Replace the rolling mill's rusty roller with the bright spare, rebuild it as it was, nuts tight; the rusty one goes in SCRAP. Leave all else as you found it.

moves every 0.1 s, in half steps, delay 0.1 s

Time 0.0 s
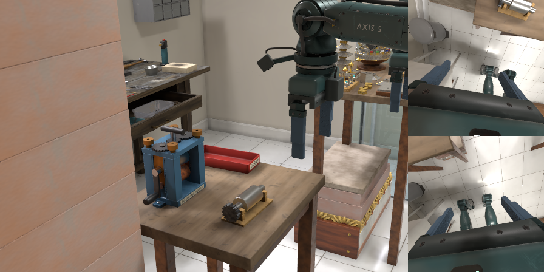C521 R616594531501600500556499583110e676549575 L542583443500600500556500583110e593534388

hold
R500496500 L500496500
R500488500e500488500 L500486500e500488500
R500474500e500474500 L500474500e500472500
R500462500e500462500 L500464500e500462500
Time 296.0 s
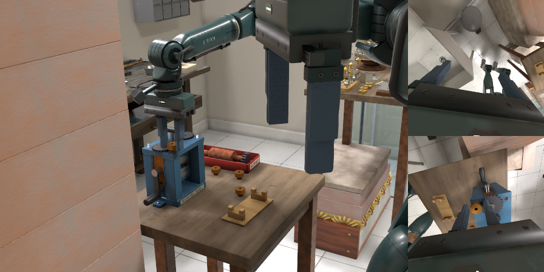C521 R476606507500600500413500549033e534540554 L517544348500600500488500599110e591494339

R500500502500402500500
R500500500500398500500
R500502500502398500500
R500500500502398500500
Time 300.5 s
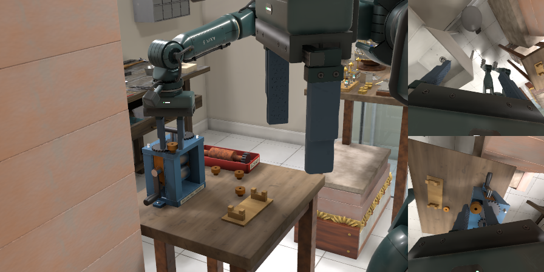C521 R476606507500600500401500512032e534539554 L517544348500600500488500599110e591494339

R500496500500496500500
R502474502500474500500
R509454507500448500500
R527454522500432500500
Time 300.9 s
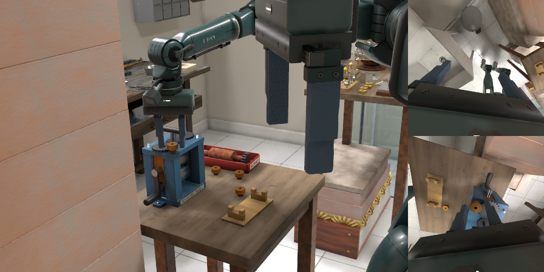C521 R476604508500600500400500504039e535539555 L517544348500600500488500599110e591494339

R545466539500422500500
R561486551500412500500
R570504559502404500500e560496563
R570522559502402500500
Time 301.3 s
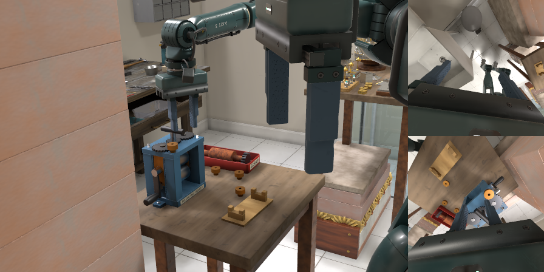C521 R486597515500600500415500447039e543536565 L517544348500600500488500599110e591494339

R569536556500400498500
R562552549500400498500
R554564544500402500500
R549572541502402500500
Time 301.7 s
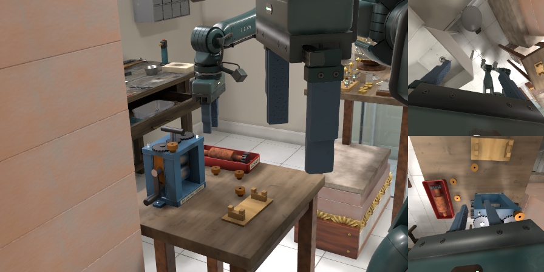C521 R501604528500600500475500403039e557539577 L517544348500600500488500599110e591494339

R545576539502400500500
R543580536500400500500
R542578534500404500500e528506514
R536566529500416500500e521502509
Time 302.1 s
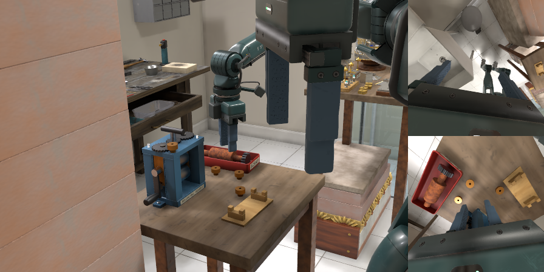C521 R510619535500600500540500408039e567543582 L517544348500600500488500599110e591494339

R525548522500434500500e517508507
R516528514500462498500e508506503
hold
hold
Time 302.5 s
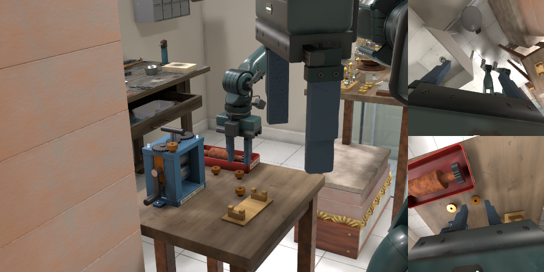C521 R517632541500600500584500446039e570544584 L517544348500600500488500599110e591494339

hold
R500518500
R498536500
R498542500
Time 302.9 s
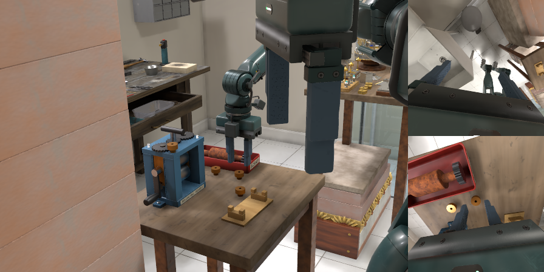C521 R517634541500600500584499446039e570544583 L517544348500600500488500599110e591494339

R500536500
R502522500
R500506500
hold
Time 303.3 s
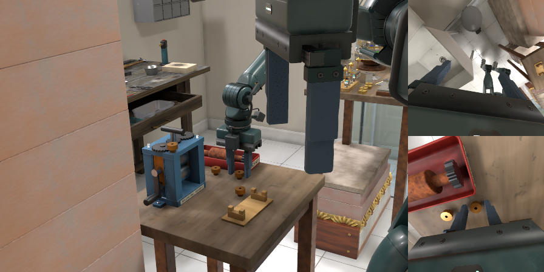C521 R517641541501600500584499446039e567547582 L517544348500600500488500599110e591494339

R500500500
hold
hold
R500500500502500500462
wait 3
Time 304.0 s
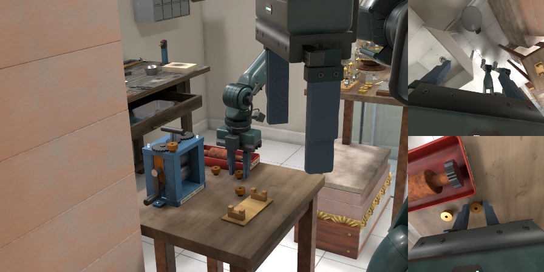C521 R517641541500600500584500446028e566547582 L517544348500600500488500599110e591494339

hold
hold
R500486500
R498462500
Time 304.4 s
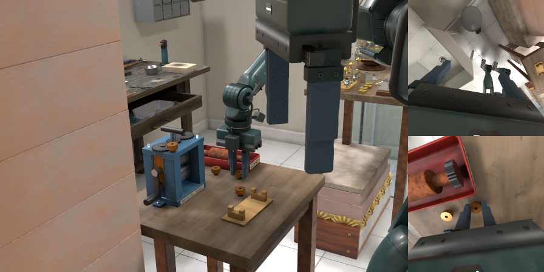C521 R517641541500600501584500446024e566547582 L517544348500600500488500599110e591494339

R490438499498488500500
R478420499498466500500
R466414499500440500500
R456418498500414500500
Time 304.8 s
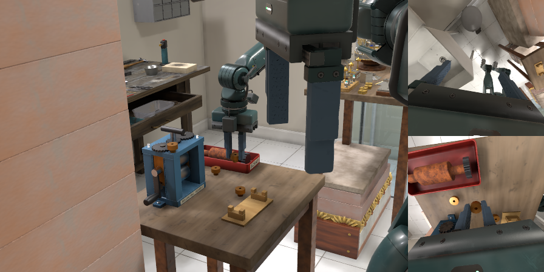C521 R514626541500600500593500462024e570544583 L517544348500600500488500599110e591494339

R446420496500400500500
R444424496502398500500e466478485 Le500500500
R440430495502398500500
R430434496500396500500
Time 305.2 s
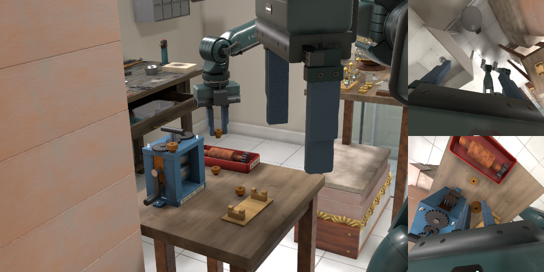C521 R504611541500600500597500526024e565540581 L517544348500600500488500599110e591494339

R424446495500396500500
R418452496500394500500
R420470495500400502500
R426494495500408502500e450490456
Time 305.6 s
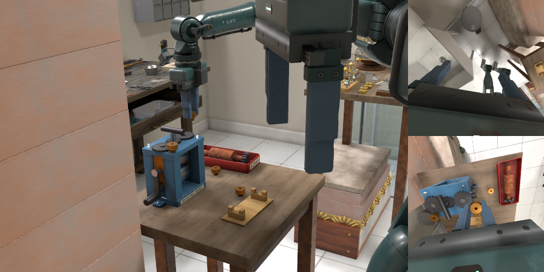C521 R485597540501600500540500592024e553537574 L517544348500600500488500599110e591494339

R448518499502422502500e462500466
R474534500502438502500
R494534501500458500500
R500518500500480500500
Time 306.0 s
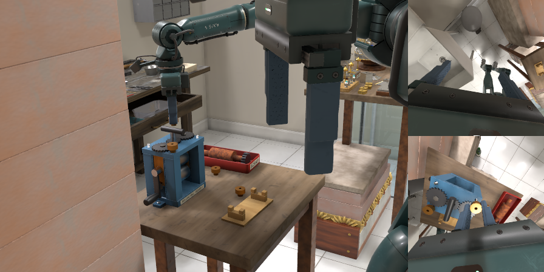C521 R475601539500600500491500600024e545537567 L517544347500600500488500599110e591494339

hold
hold
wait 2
R500502500
R500504500
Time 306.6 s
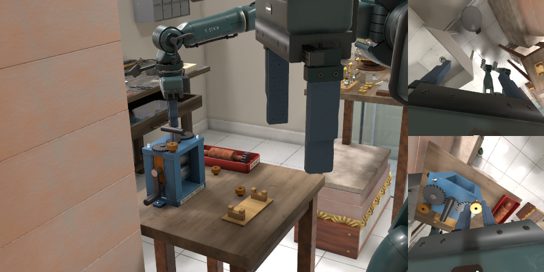C521 R475603539500600500482500598024e545538567 L517544348500600500488500599110e591494339

R500508500
R500510500
R500512500
R500514500
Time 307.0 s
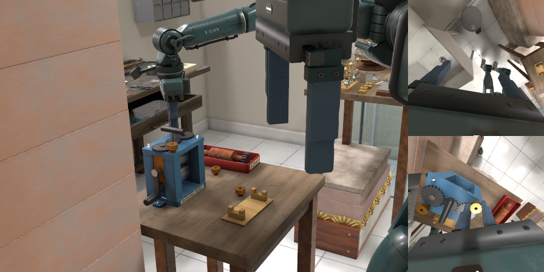C521 R475604539500600500482500598024e545539567 L517544348500600500488500599110e591494339

hold
hold
R498510502
R498506502
R496504499
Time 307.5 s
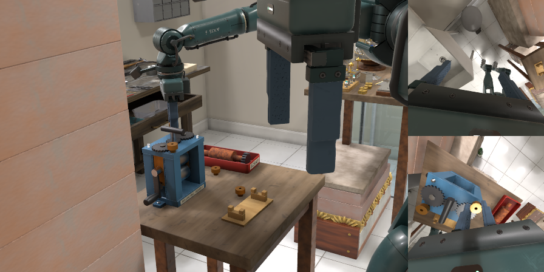C521 R475604539500600500482500598024e544539566 L517544347500600500488500599110e591494339

R496504497
R501502496
R503498496
R504498499
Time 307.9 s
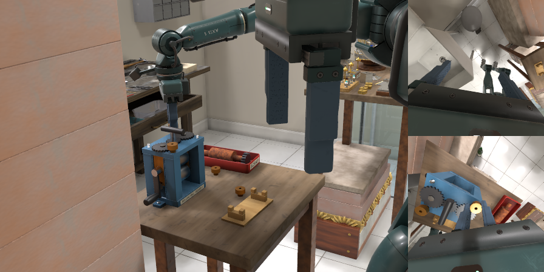C521 R475605539500600500482500598024e544539566 L517544348500600500488500599110e591494339

R504498501
R500498502
hold
hold
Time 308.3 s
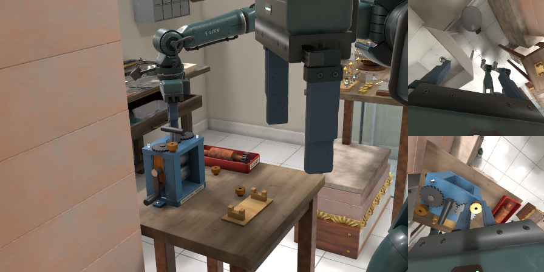C521 R475605539500600500482500598024e545539567 L517544348500600500488500599110e591494339

R500500498
R500504498
R500508498
hold
R502504498
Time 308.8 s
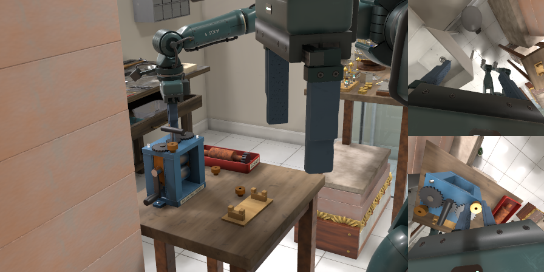C521 R475605539500600500482500598024e544539567 L517544348500600500488500599110e591494339

hold
hold
R502504498500544500500
R502504498500590500500
R502504498500606500500
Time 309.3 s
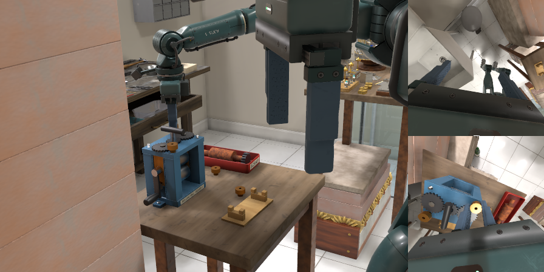C521 R475605539500600500505500600024e544539567 L517544348500600500488500599110e591494339

R502504498500610500500e496496497
R502504498500610500500
R500504498500608500500
R500504498498608500500
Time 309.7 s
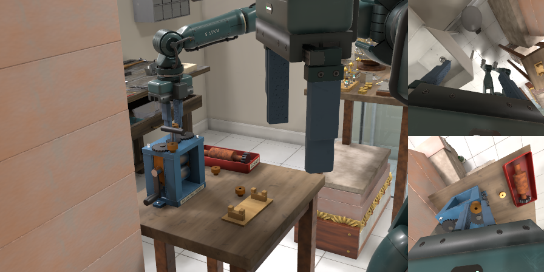C521 R475605539500600501577500564024e544539566 L517544348500600500488500599110e591494339

R500504498498608500500
R500504498500610500500e500494498
R501504496500610500500
R500504498498608500500
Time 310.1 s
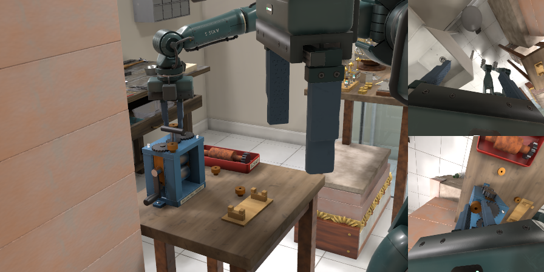C521 R475605539500600501599500487024e544538566 L517544348500600500488500599110e591494339

R500504498498610500500
R500504498500610500500
R500504498500610500500
R500504498500608502500e500494500
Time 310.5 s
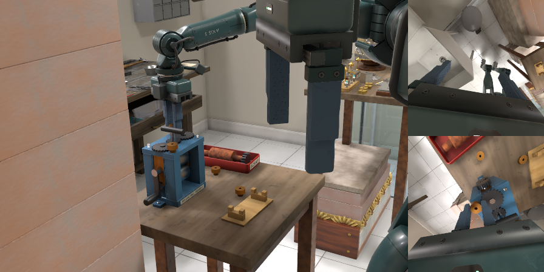C521 R475605539500600500558500419024e544538566 L517544348500600500488500599110e591494339

R500504498500610500500
R500504498500610500500
R500504498500608500500
R500504498500608500500
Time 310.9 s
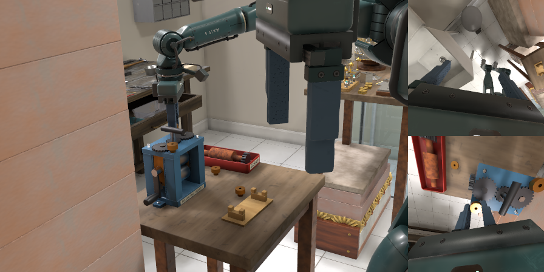C521 R475606539500600500479501402024e544538566 L517544348500600500488500599110e591494339

R500504498500608500500
R500504498500608500500e498494498
R500502498500608500500
R500502498500608500500
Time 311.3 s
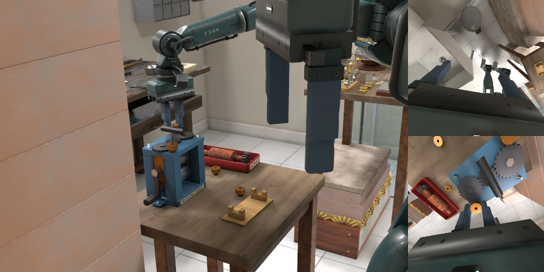C521 R475606539500600501420501440024e544537566 L517544348500600500488500599110e591494339

R500502498500608502500
R500502498500610500500
R500502498500608500500
R500502498500608500500e500490498
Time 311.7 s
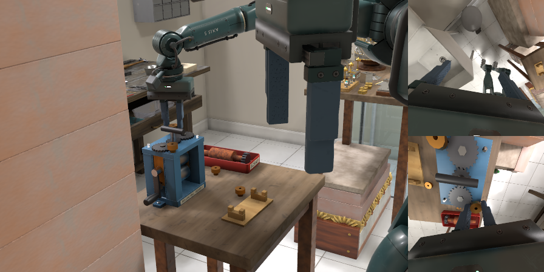C521 R475606539500600501404500529024e544537566 L517544348500600500488500599110e591494339

R500502498500600500500
R500502498500562500500
R500502498500522500500
hold
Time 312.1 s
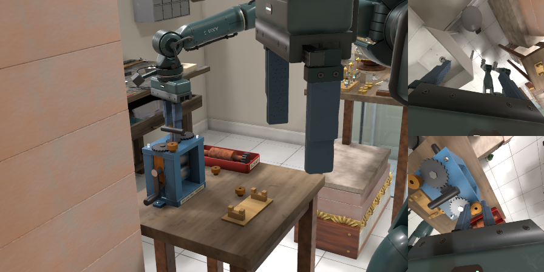C521 R475606539501600501436500577024e544536566 L517544348500600500488500599110e591494339

hold
R500502498500498500510
R500502498500498500509
hold
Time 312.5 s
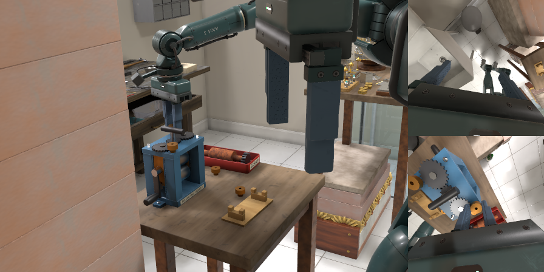C521 R475606539501600500437500577026e544536566 L517544348500600500488500599110e591494339

hold
R500500500500492500500
R500500500500454500500
R500500502500414500500
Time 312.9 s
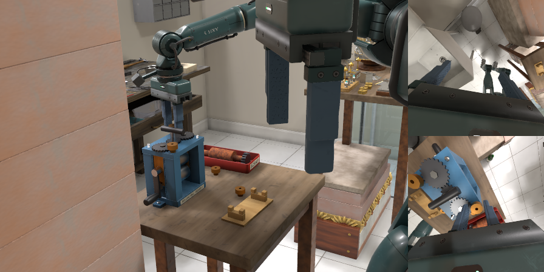C521 R475606539501600500434500576033e544536566 L517544348500600500488500599110e591494339

R500500502500396500500
R500500500500394500500
R500500500500394500500
R500500500500394500500
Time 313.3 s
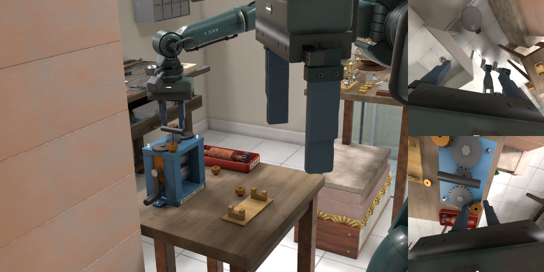C521 R475606539500600500400500503033e544537566 L517544348500600500488500599110e591494339

R500502500500392500500e500500500
R500500500500392500500
R500500500500392500500
R500500500500394500500
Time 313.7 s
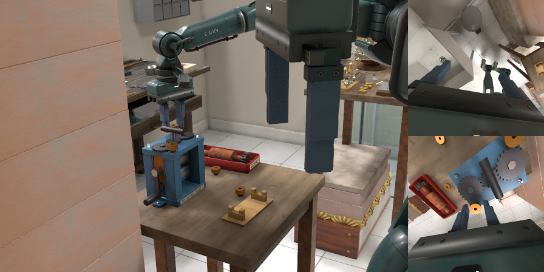C521 R475606539500600500430500429033e544537566 L517544348500600500488500599110e591494339

R500500500500392500500
R500500500500394500500e502496500
R500500500500392500500
R498500500500392500500
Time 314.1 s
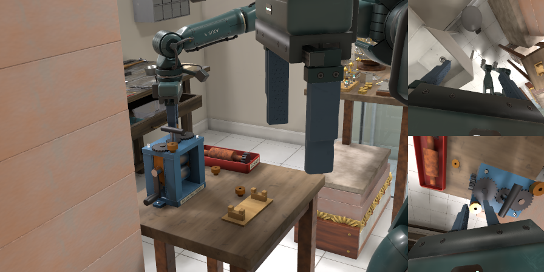C521 R475606539500600500505500400033e544538566 L517544348500600500488500599110e591494339

R500500500500392500500
R500500500500394500500
R500500502500394500500
R500500502500392500500
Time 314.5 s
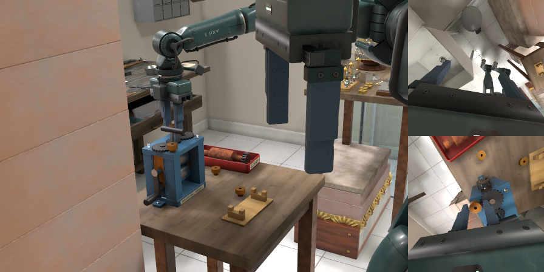C521 R475606539500600500576500436033e544539566 L517544348500600500488500599110e591494339

R500500500500392500500e498496498
R500500500500392500500
R498500500500394500500
R500500500500394500500
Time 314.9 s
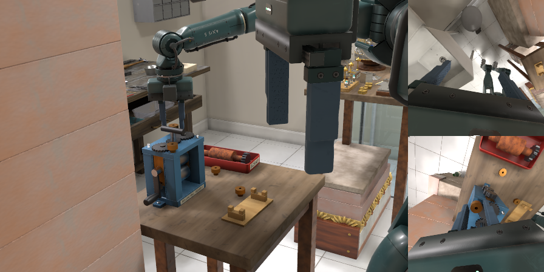C521 R475606539500600500599500513033e544538566 L517544347500600500488500599110e591494339

R500500500500392500500
R500500500500394500500
R500500500500394500500
R500500500500394500500e500496498
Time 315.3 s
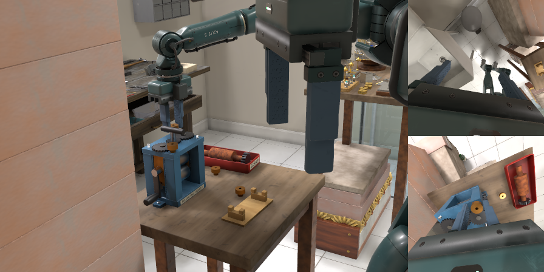C521 R475606539500600500566500575033e544540566 L517544348500600500488500599110e591494339

R500500500500392500500
R500500500500400500500
R500502500500438500500
hold
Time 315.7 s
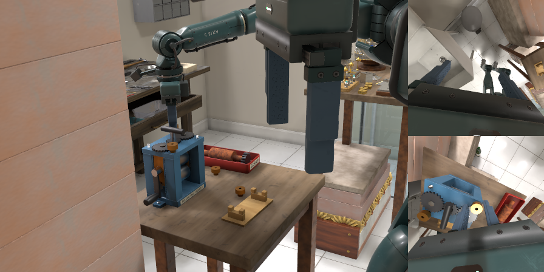C521 R475606539500600500487500599033e544539566 L517544348500600500488500599110e591494339

hold
hold
R500500500500500500467
hold
hold
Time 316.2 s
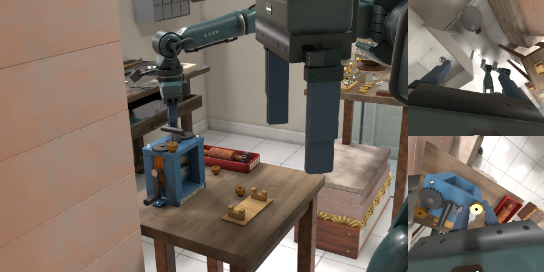C521 R475606539500600500483500599027e544540566 L517544348500600500488500599110e591494339

hold
hold
hold
R500500498500524500500
R500500498500568500500
